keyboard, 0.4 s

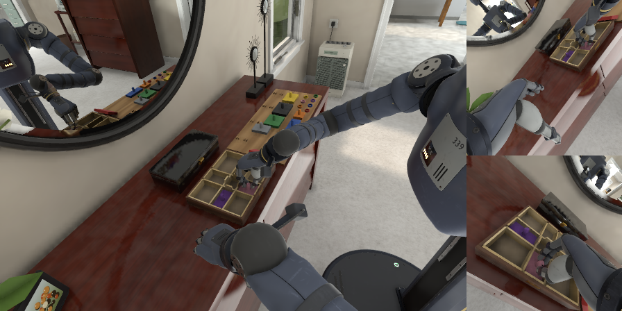R -5 630 587, -4 100 2, -90 -5 44, 10, tips 15 33 125, 24 59 126, 7 57 125, -10 43 56, -22 42 51. L -50 510 262, 0 100 0, 64 0 -77, 96, tips 15 12 123, 21 -106 124, 4 -106 125, -13 -107 122, -28 -104 102. Base. Camera 1461, -6 65 76, 100 9 0

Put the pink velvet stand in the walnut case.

R> d7 r35 w24 z13 thumb 0 -7 -1 index 0 8 0 middle 0 10 0 ring 0 -2 6 little 1 -2 5
